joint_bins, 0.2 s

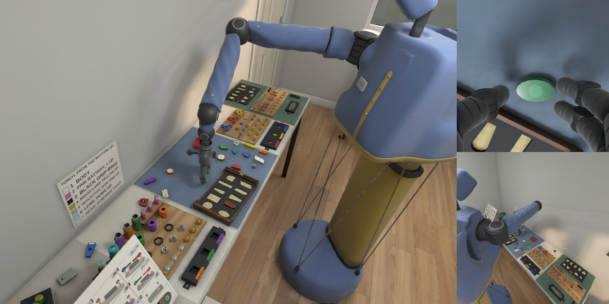R joints 94 22 -127 90 -55 3 -98, 797 -116 861, 1 0 -100, -25 -97 0, 53, tips 0 -39 177, 15 37 179, -15 37 179. Torso joints 845. Base. Camera 972 944 1901, -20 -75 -63, -98 20 7

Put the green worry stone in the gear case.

126 127 128 126 129 127 127 88 128 128 128 128 128 128 128 128 128 128 128 128 128
